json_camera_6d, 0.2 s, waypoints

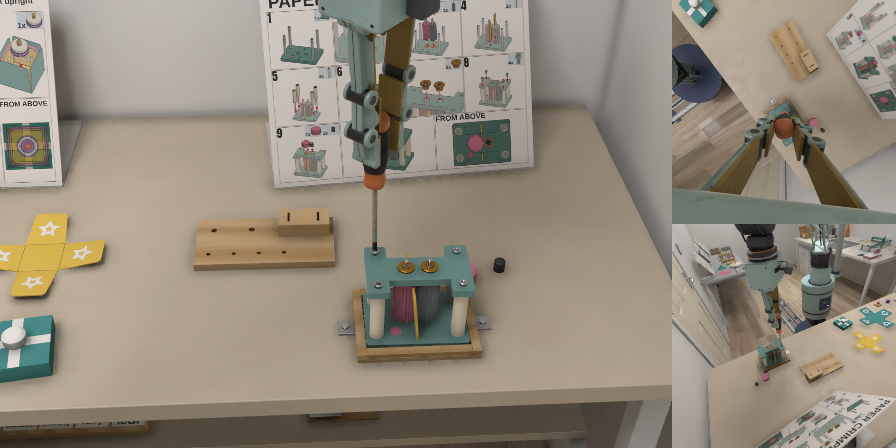R 49 -100 1048, 0 78 63, 63 -49 60, 31. Base. Camera 869, 0 -77 -63
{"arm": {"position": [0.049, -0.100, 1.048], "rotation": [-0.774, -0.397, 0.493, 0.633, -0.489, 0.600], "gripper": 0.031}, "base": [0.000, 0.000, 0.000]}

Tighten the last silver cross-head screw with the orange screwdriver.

{"arm": {"position": [0.047, -0.095, 1.052], "rotation": [-0.505, -0.544, 0.670, 0.863, -0.324, 0.387], "gripper": 0.019}, "base": [-0.001, 0.000, 0.000]}
